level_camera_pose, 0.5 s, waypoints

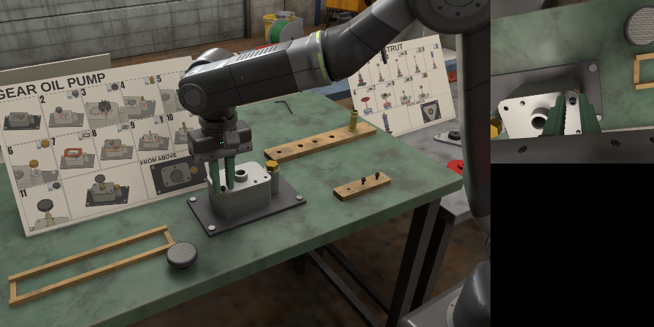R -57 468 661, 1 100 0, -92 1 -39, 17. Camera 1401, -1 54 84, 100 3 0
R486617415501600500408501461017

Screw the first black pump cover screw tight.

R486617415501600501450501413000
